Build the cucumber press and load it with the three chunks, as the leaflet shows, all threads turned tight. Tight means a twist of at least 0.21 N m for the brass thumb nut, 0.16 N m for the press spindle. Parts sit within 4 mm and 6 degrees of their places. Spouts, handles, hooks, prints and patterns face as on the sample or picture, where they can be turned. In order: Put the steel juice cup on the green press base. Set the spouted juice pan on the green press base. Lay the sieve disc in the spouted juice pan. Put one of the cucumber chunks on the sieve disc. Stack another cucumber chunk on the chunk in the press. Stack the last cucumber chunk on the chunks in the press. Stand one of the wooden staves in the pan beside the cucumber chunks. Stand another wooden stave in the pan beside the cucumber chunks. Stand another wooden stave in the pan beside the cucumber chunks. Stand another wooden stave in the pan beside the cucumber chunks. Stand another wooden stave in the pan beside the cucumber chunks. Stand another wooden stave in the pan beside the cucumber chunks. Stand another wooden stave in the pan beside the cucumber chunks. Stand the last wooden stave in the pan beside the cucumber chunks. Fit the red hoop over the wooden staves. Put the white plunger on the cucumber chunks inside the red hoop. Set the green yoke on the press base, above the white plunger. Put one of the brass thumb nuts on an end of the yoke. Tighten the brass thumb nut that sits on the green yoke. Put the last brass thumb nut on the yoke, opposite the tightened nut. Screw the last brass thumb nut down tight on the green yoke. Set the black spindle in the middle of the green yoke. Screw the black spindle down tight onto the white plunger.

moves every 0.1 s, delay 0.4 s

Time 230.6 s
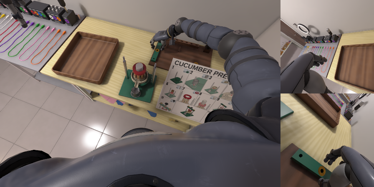C566 R531650401503599510406500535044t515517625i524576626m507576625r490540567l478539560e580572323 L409555341500600500545500411096t515512623i521394624m504394625r487393622l472396602e371538263 E488566

R500513499
R500508500
hold
hold
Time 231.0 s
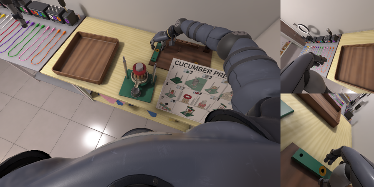C566 R531652401503599510406500535044t515517625i524576626m507576625r490540567l478539560e579573323 L409555341500600500545500411096t515512623i521394624m504394625r487393622l472396602e371538263 E488566

Rt500504500i500496500m500496500
Rt500506500i500494500m500495500
Ri500494500m500495500
Rt500505500i500494500m500495500
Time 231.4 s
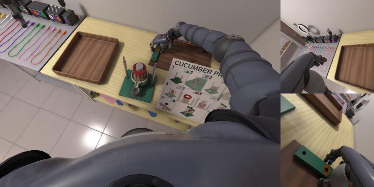C566 R531656400503599510406500535044t515517625i524576626m507576625r490540567l478539560e577576322 L409555341500600500545500411096t515512623i521394624m504394625r487393622l472396602e371538262 E488566

Rt500505500i500494500m500495500
Rt500505500i500499500m500495500
Rt500504499i500497499m500498499r500500499
Rt501512497i499494498m499496498r500500498l500501498
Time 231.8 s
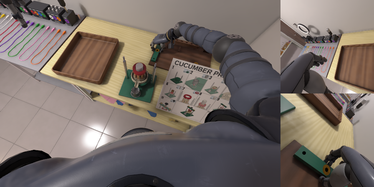C566 R531656401503599510406500535032t515523625i524570626m507570625r490540567l478539560e577576322 L409555341500600500545500411096t515512623i521394624m504394625r487393622l472396602e371538262 E488566

Rt501519494i499490497m499492496r500500497l501500497
Rt502521493i498489497m499490496r500500497l501501497
Rt502521494i498488497r500500497l501501497
Rr500500497
Rr500500497l500500498
Rm500491497r500500497l500500498
